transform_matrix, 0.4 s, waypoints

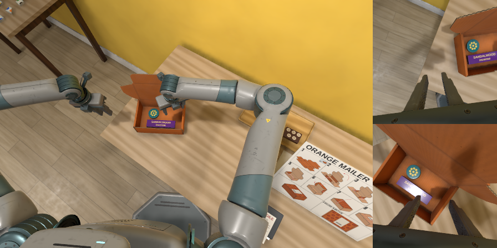R 609 -38 143, 13 7 -99, 46 -89 0, 73. L 566 276 162, 9 -9 -99, -1 -100 9, 35. Base. Camera 182 -162 1042, 37 6 -93, 7 -100 -4
right matrix: 0.880 0.457 0.134 0.609 0.451 -0.890 0.071 -0.038 0.151 -0.002 -0.988 0.143; gripper: 0.073
left matrix: 0.996 -0.007 0.090 0.566 0.001 -0.996 -0.086 0.276 0.090 0.085 -0.992 0.162; gripper: 0.035
base: 0.000 0.000 0.000

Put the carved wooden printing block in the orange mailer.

right matrix: 0.538 0.839 0.077 0.579 0.831 -0.544 0.118 -0.176 0.141 0.000 -0.990 0.139; gripper: 0.078
left matrix: 0.996 -0.006 0.090 0.566 0.001 -0.996 -0.084 0.276 0.090 0.084 -0.992 0.162
base: 0.000 0.001 0.000
